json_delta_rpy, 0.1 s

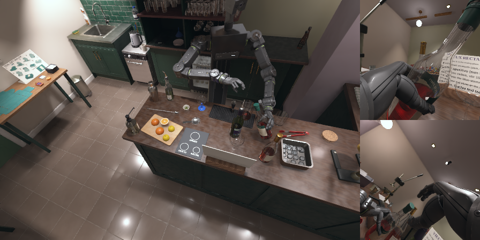R 577 6 341, 57 55 -61, 42 44 79, 50, tips 13 7 104, 20 70 105, 5 71 105, -8 34 56, -17 33 50. L 755 151 157, 58 -66 -48, -81 -40 -43, 70, tips 12 5 104, 18 -83 106, 4 -74 107, -12 -75 104, -23 -79 90. Base. Camera 1430 -316 1141, -61 -8 -79, 0 99 -10

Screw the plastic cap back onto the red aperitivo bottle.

{"right": {"position": {"x": -0.4, "y": -0.2, "z": 0.2}}, "left": {"position": {"x": 2.9, "y": 1.6, "z": 1.7}, "rotation": {"roll": -4.5, "pitch": 2.7, "yaw": 2.1}, "grip": 0.69}}
